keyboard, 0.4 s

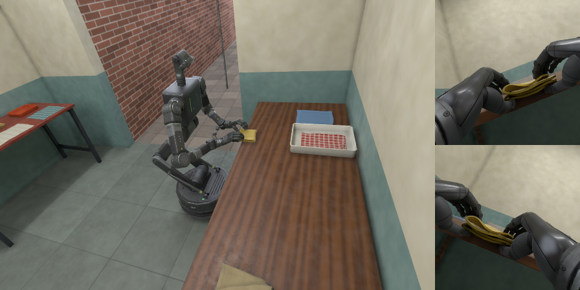R 41 970 1409, 89 43 12, 45 -88 -14, 27, tips 16 25 124, 21 68 125, 4 68 125, -12 67 122, -28 69 109. L 69 968 1501, 64 43 -63, -45 88 15, 26, tips 15 -27 124, 21 -68 126, 4 -69 125, -12 -66 122, -27 -68 109. Base. Camera 986, -8 58 81, 99 13 0

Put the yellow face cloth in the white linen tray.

R> a2 f1 x11 thumb -1 5 0 index 0 -4 0 middle 0 -5 0 ring 0 -3 0 little 0 -4 0 L> a1 f1 x10 thumb 0 -4 -1 index 0 4 0 middle 0 2 0 ring 0 8 0 little 0 7 0
